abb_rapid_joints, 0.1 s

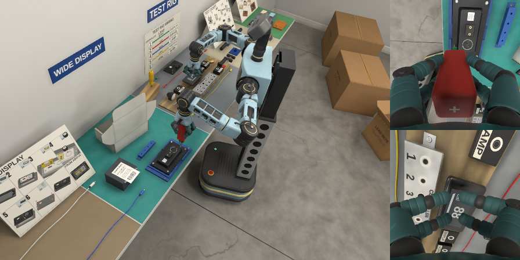R joints 74 49 -80 117 -100 93 -113, 412 -157 102, 0 0 -100, 100 0 0, 9, tips 19 -13 109, 19 12 109, -19 13 109, -19 -12 109. L joints 92 99 -74 112 -83 107 -2, 345 467 238, -1 -1 -100, 96 -28 0, 30, tips 19 23 129, 19 -24 130, -19 -25 131, -19 26 131. Torso joints 673. Base. Camera 214 1400 1299, 5 -67 -74, -97 -20 11
T_ROB_R: MoveAbsJ [74.4,49.5,-79.9,117.4,-100.1,92.9,-113.1], vmax, fine, tool0;
T_ROB_R: g_MoveTo 8.6;
T_ROB_R: Set_thumb [18.6,-12.5,109.0];
T_ROB_R: Set_index [18.6,12.3,108.9];
T_ROB_R: Set_middle [-18.6,12.6,108.7];
T_ROB_R: Set_ring [-18.6,-12.1,109.3];
T_ROB_L: MoveAbsJ [91.7,98.6,-73.6,111.6,-82.7,106.9,-2.4], vmax, fine, tool0;
T_ROB_L: g_MoveTo 30.4;
T_ROB_L: Set_thumb [19.3,22.8,129.2];
T_ROB_L: Set_index [18.6,-23.8,130.3];
T_ROB_L: Set_middle [-18.6,-25.4,130.7];
T_ROB_L: Set_ring [-18.6,25.8,130.5];
Set_torso [672.8];
Set_base [0.0,0.0,0.0];

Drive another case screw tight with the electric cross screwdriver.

T_ROB_R: g_MoveTo 8.5;
T_ROB_R: Set_thumb [18.6,-12.6,109.1];
T_ROB_R: Set_index [18.6,12.4,109.0];
T_ROB_R: Set_middle [-18.6,12.7,108.6];
T_ROB_R: Set_ring [-18.6,-12.3,109.5];
T_ROB_L: MoveAbsJ [91.7,100.4,-74.5,121.4,-79.7,104.7,4.3], vmax, fine, tool0;
T_ROB_L: g_MoveTo 15.5;
T_ROB_L: Set_thumb [18.6,-1.4,118.9];
T_ROB_L: Set_index [19.6,14.8,109.5];
T_ROB_L: Set_middle [-18.6,15.4,108.8];
T_ROB_L: Set_ring [-18.6,-14.6,109.5];
Set_base [-0.2,0.0,0.0];
